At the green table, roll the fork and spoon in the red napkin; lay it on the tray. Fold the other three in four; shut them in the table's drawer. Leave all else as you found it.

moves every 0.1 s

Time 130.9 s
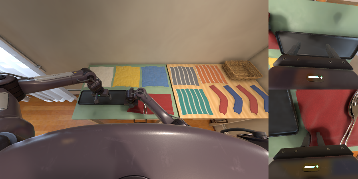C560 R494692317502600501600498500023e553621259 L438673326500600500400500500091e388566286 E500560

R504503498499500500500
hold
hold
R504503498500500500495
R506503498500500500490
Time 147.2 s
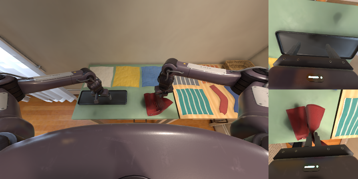C561 R550656323515599500598485510008e602565293 L438673326500600500400500501091e387566286 E500560

R471492496500500494500e460479531
R471493496500500494500e458482527
R477494497500500495500e464485520
R485496497500500496500e474486513
R493498497e484492507
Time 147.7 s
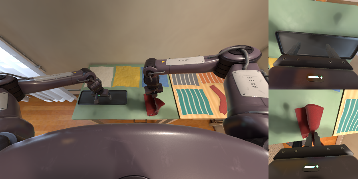C561 R537653322526597500596474510008e583555306 L438673326500600500400500501091e388566285 E500560

hold
hold
hold
hold
hold
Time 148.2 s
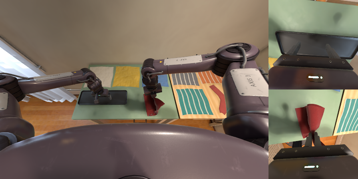C561 R536653322526597500596474510008e582554307 L438673326500600500400500501091e387566285 E500560

R501500499
hold
hold
hold
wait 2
R494500498500500498500e486496505
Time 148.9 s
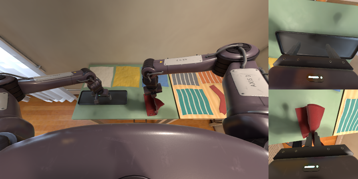C561 R536653322526597500596474510008e582554307 L438673326500600500400500500091e387566285 E500560

R485501497500500496500e469493510
R475501497500499493500e450490513
R469503496500500491500e439490510
R466503496500500492500e437491505
R468505496500500494500e442493500
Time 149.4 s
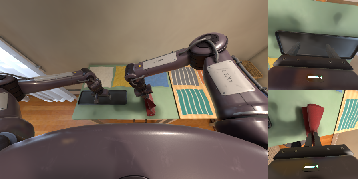C561 R522654320538592500592462510008e555549312 L438673326500600500400500501091e388566285 E500560

R472509495500500497495e452497496
R476513496501500499500e461504495
R478520496501500499500e466516493
R479524496e470522491 Le501499503
R481524497
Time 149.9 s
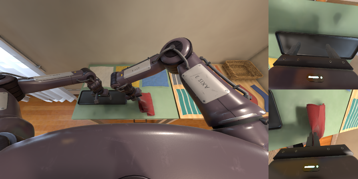C561 R508663319542591500590458510003e534553308 L438672326500600500400500501091e388565286 E500560

R486525498
R492527497500500501500e489526492
R496527498500500503500
R497529498500500504500
R497528498500499505500e504525495
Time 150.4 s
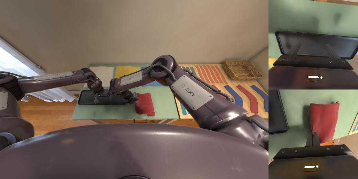C561 R503679318539592499591461510003e529566305 L438673326500600500400500500091e388565286 E500560

R497522498501500505500e508522496
R500514499501500504500e506515498
R500507499
hold
hold
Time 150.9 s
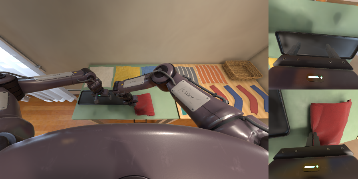C561 R502687318534594500593466510003e531573304 L438673326500600500400500501091e388565286 E500560

hold
hold
hold
R502499499
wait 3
R501500500500500502500
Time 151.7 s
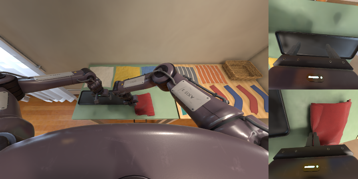C561 R502687318534594500593466510003e532573304 L438673326500600500400500501091e388565286 E500560

R501501500500500504500e512503503
R501503502500500507500e519505505
R501504502499500508500
R501503502500500507500e518503503
R500501501500500506510
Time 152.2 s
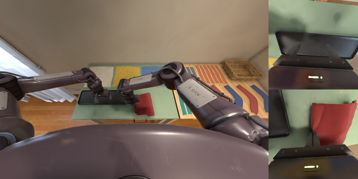C561 R502688320524597500597477511003e541574306 L438673326500600500400500501091e388565286 E500560

R500500499500501503509
hold
R500500499
hold
hold
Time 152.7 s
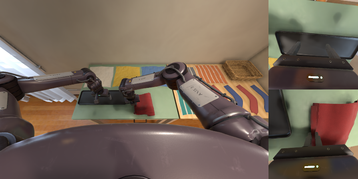C561 R502689320521598500597479510012e543574306 L438673326500600500400500500091e388565286 E500560

hold
hold
R501499499500500500512
hold
hold
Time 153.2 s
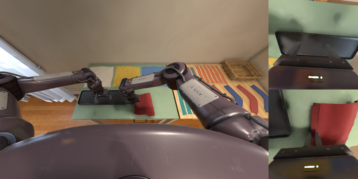C561 R502689320521598500597479510012e543574306 L438673326500600500400500501091e388565286 E500560

hold
hold
hold
hold
R499499499500500501500
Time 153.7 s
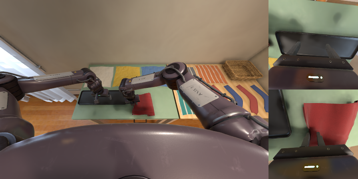C561 R502689320521598500597479510024e543574306 L438673326500600500400500500091e388565286 E500560

R497499498500500503503
R494499498500500504500
R491499498500500505505
R490498498500500506500
R490498498500500506500
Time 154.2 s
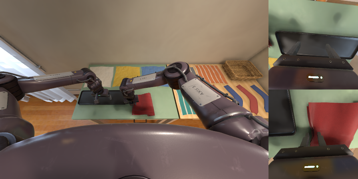C561 R497688319513599499599487510029e545574307 L438673326500600500400500501091e388565286 E500560

R492498498501500505500
R495497498500500505500
R498494499500500504500
R501491500500500503500
R503488501500501503500
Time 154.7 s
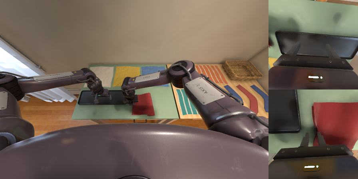C561 R494686319505600500599495510029e550572308 L438673326500600500400500500091e388565286 E500560

R504484502500502503500
R505482503500503502500
R505480503500503502500
R506481502500503502500
R507482503500504501500
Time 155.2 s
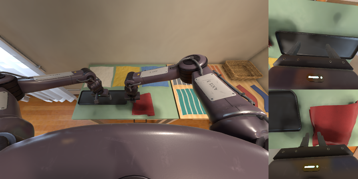C561 R497676321501600500600499505029e558567309 L438673326500600500400500501091e388565286 E500560

R508485503500504501500
R508488503500504501503
R512492503500505500500
R515494503500506500505
R519495503500508500500
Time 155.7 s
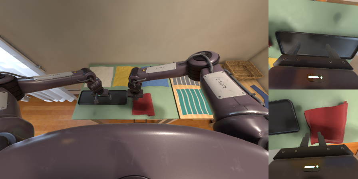C561 R502670323500600500600500495034e565564310 L438673326500600500400500501091e388565286 E500560

R524495503500510500500
R529495504500512500500
R532496504500513500503
R535497504500515500500
R538496505500516500500
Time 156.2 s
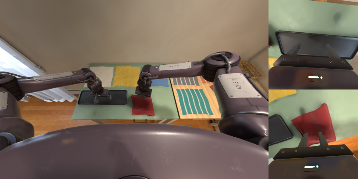C561 R518668326500600500596500471037e580562306 L438673326500600500400500501091e388565286 E500560

R540496505500516500500
R541497504500517500504
R541497504500517500500
R541497504500517500500
R541497504500517500500e524494485
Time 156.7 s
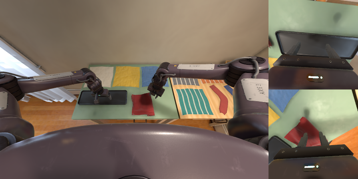C561 R540666329500600500582500442041e597561298 L438673326500600500400500501091e387565286 E500560

R540497504500516499504
R537497504500515499500
R535498503500515500500
R532498503500513500500
R529498503500512500503
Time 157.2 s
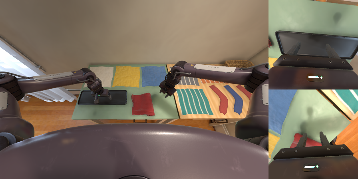C561 R560665331500600500561500421045e608558289 L438673326500600500400500500091e387565286 E500560

R524498502500510500500
R519499501500508500500
R513499500500505500500
R508499500500503500500
R504499500
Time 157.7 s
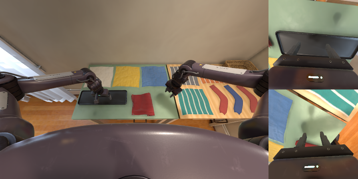C561 R570665332499600500550500414048e612558284 L438673326500600500400500500091e387565286 E500560

R501499499500501499503
hold
hold
hold
hold
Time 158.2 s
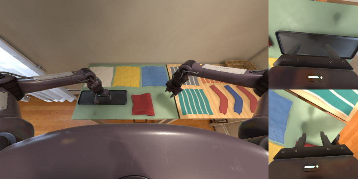C561 R570665332500600500549500413051e612558284 L438673326500600500400500501091e387565286 E500560

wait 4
R499500499
hold
hold
hold
R500502499 L500502499
R500508499e498507502 L500508499e502511501
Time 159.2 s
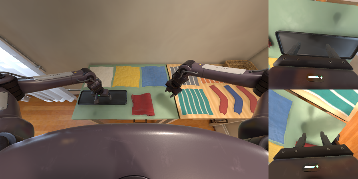C561 R570666333500600500549500413051e612558285 L438673326500600500400500500091e387565286 E500560

R500516498e498514502 L500516499e502518501
R500520498e498518502 L500521499e502520502
R500518499e498518502 L500518499e502519502
R499512500e500516501 L500512499e500516501
hold
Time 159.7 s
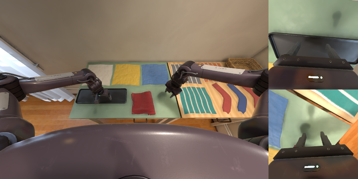C561 R570666332500600500550500413051e612558285 L438673326500600500400500501091e387565286 E500560

hold
hold
R501501498
hold
L501500499
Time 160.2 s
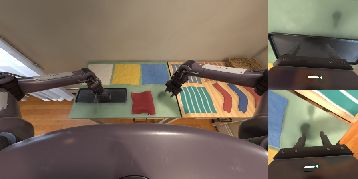C561 R570665332500600500549500413051e612557285 L438673326500600500400500500091e387565286 E500560

L506498498
L514495498500499500500
L523493498
L530492498500499500500
L536491498500498500500
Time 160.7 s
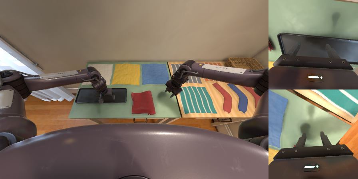C561 R570665332500600500549500413051e612557285 L447670325500600500400500499091e392566290 E500560

L539491498500498500497
L539493497e526504520
L539496497500499500500e527504519
L539498498e530506518
R499499499 L540499497500499500500e533507517
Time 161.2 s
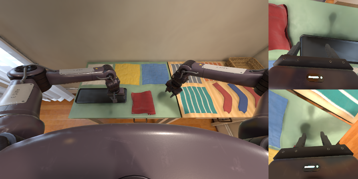C561 R570665332500600500550500413051e612557285 L469667324500600500400500496088e406569300 E500560

L544499497500498500500e537508516
L548499497e541508515
L551500497500499499500e545508513
L551500497500499500500e547507510
L550499497501498500500e548506507
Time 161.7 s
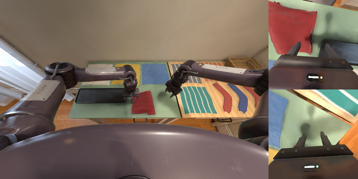C561 R570665332500600500549500413051e612557285 L496667323500600499400500494088e429573307 E500560

L549499497e547504504
L546499497500499499500
L542499497500499500500
L536499497500499500500
L530499497
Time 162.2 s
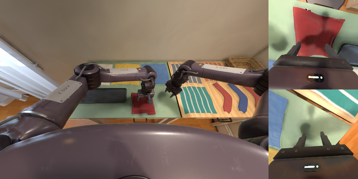C561 R569665332500600500550500413051e611557285 L521667321500600500400500491088e453575307 E500560

L522499498
L515500498
L509504499
L505508499
L503513498
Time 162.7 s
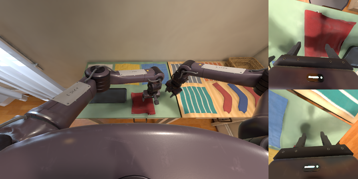C561 R569665332500600500550500413051e611557285 L530669321500600500400500491088e462576305 E500560

L502515498
L501512499
L500508499
hold
L499500499
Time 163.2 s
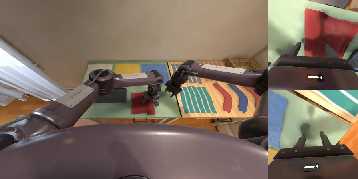C561 R569665332500600500550500413051e611557285 L531675321500600500400500491088e464579303 E500560

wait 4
L498499499
hold
L498499499
hold
hold
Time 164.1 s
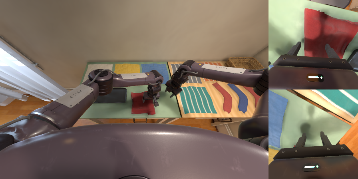C561 R569665332500600500549500413051e611557285 L530675321500600500400500491088e464579303 E500560

L499501499
L499503499
L499506498
L498509498
L498510499
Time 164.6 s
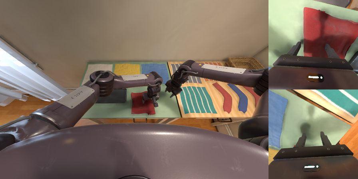C561 R569665332500600500549500413051e611557285 L530679321500600500400500491088e464580302 E500560

L498509499e503508495
L499507499
L498505499
hold
hold
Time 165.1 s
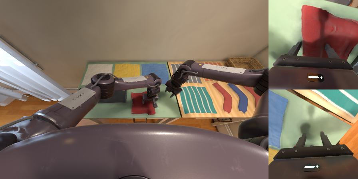C561 R569665332500600500550500413051e611557285 L530682321500600500400500491088e465583300 E500560

L499499499500499500494
hold
hold
L499499498501500500494
L499499498501500500495
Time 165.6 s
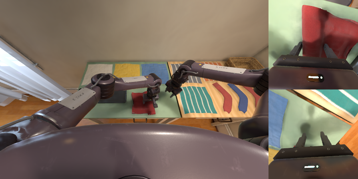C561 R569665332500600500549500413051e611557285 L530682321500600500400500490077e465583300 E500560

L498499499
hold
L499499499500500499494
L499499499
L499499499500500500496
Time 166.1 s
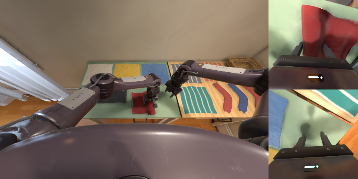C561 R569665332500600500549500413051e611557285 L530682321501600500400501490067e464583301 E500560

hold
L499499499500501500497
hold
L498499499500500500494
hold
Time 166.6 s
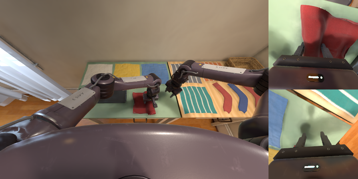C561 R569665332500600500549500413051e611557285 L530682321500600500400500491058e465583301 E500560

L499499499500500500497
hold
hold
hold
L498499498500500500494
hold
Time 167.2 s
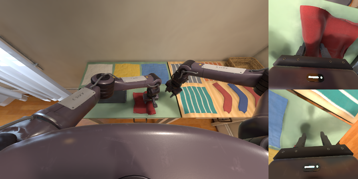C561 R569665332500600500549500413051e611557285 L530682321500600500400500491049e465583301 E500560

L498499499500500500495
hold
hold
hold
L499499499500500499494
hold
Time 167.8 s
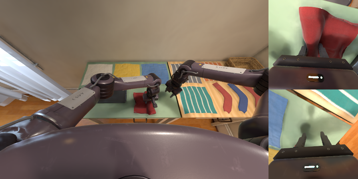C561 R569665332500600500549500413051e611557285 L529682321500600500400500491038e464583301 E500560

L499500499500500500495
hold
hold
hold
L499499499500500500494
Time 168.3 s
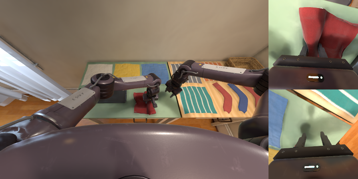C561 R569665332500600500550500413051e611557285 L530682321500600500400500491034e464583301 E500560

hold
L498499499501500500495
hold
L498499499500500500497
L499499499
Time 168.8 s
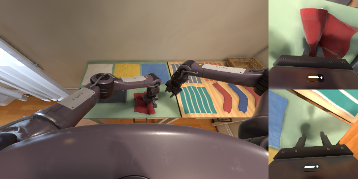C561 R569665332500600500549500413051e611557285 L529682321500600500400500491020e464583301 E500560

L499499498500500499494
hold
L498499499500500500497
hold
hold
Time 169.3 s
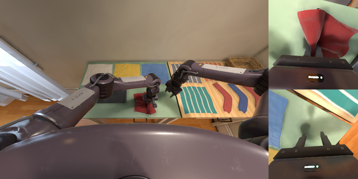C561 R569665332500600500549500413051e611557285 L529682321500600500400500491014e464583301 E500560

hold
L499500499500500500496
L499500499500500500504
L499499499500500500504
hold
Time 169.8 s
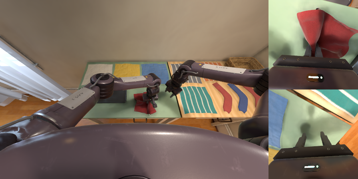C561 R569665332500600500549500413051e611557285 L529682321500600500400500491012e464583301 E500560

hold
hold
L499500498500500500504
hold
L498498499
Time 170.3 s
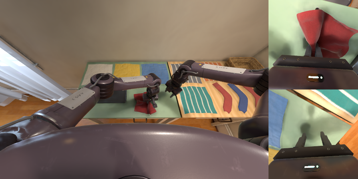C561 R569665332500600500549500413051e611557285 L529682321500600500400500491011e464583301 E500560

L498497499
L499494499
L499491499
L499489499
L499489499
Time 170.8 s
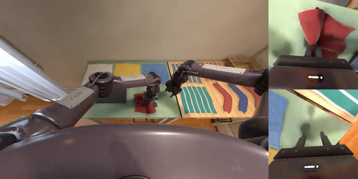C561 R569665332500600500550500413051e611557285 L529678321500600500400500491011e463582302 E500560

L499490499
L499492499
L499495499
hold
hold
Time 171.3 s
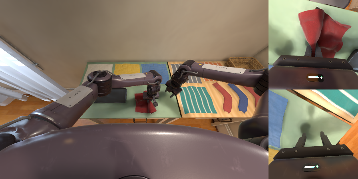C561 R569665332500600500549500413051e611557285 L529676321500600500400500491011e462581302 E500560

L499496499
L498491499501502500500
L497486499501504500500
L497482498500505500500
L497479498500507500500
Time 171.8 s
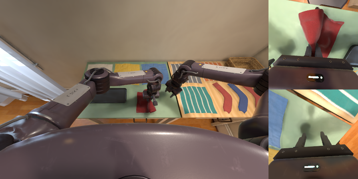C561 R569665332500600500549500413051e611557285 L528669321500600500400500497011e460579304 E500560

L496477499500508500500
L496478499500509500500
L497479499500509500500e497487505
L496482499500509500500e499483506
L496487499500509500500e499482506
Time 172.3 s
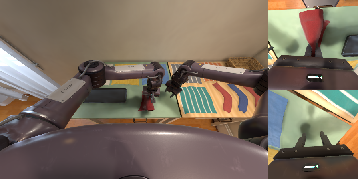C561 R569665332500600500549500413051e611557285 L527659321500600500401500515011e457572307 E500560

L497491499500510500500e500487504
L497494498499510500500e500492502
L496495498500511500500e500493502
L497495497500513500500e500490502
L497495497500515500500e502485503
